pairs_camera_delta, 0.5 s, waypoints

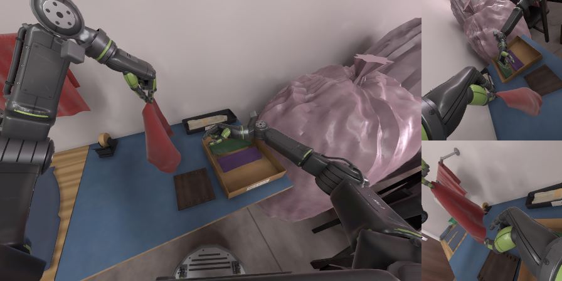R -10 -2 598, -80 57 -20, -57 -59 57, 12, tips 15 27 124, 15 66 126, 6 44 74, -10 40 66, -21 39 59. L -194 -127 436, -8 61 79, -92 25 -29, 0, tips 9 -43 124, 17 -51 126, 6 -45 63, -10 -43 56, -22 -41 51. Base. Head -3 46. Camera 1423, 0 -69 -72

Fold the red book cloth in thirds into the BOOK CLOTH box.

R: position x=+0 y=+0 z=+0 grip=+1 thumb thumb_x=+0 thumb_y=-1 thumb_z=+0 index index_x=+0 index_y=+0 index_z=+0 middle middle_x=+0 middle_y=+0 middle_z=+0 ring ring_x=+0 ring_y=+0 ring_z=+0 little little_x=+0 little_y=+0 little_z=+0 | L: position x=+8 y=+5 z=-7 rotation rx=+0.4 ry=+11.5 rz=+14.2 thumb thumb_x=+8 thumb_y=-18 thumb_z=-6 index index_x=+3 index_y=+18 index_z=-8 middle middle_x=+0 middle_y=+0 middle_z=+0 ring ring_x=+0 ring_y=+0 ring_z=+0 little little_x=+0 little_y=+0 little_z=+0 | base forward=+0 left=+0 turn_left=+0.0 | head pan=-0.1 tilt=+0.0
